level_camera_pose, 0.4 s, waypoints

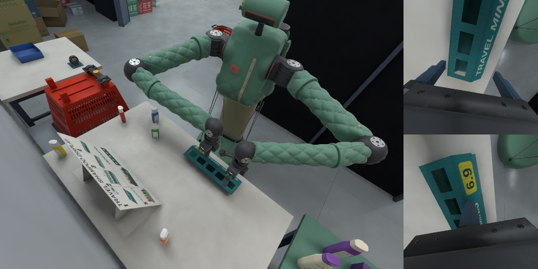R 131 827 559, 0 100 0, 66 0 75, 0. L 249 809 430, 0 100 0, 66 0 75, 110. Base. Camera 891, 10 76 64, 99 -12 0
R533707390500600500566500575000 L562702357500600500566500575110 B500500500

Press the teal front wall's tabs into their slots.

L562704356500600501566500575110
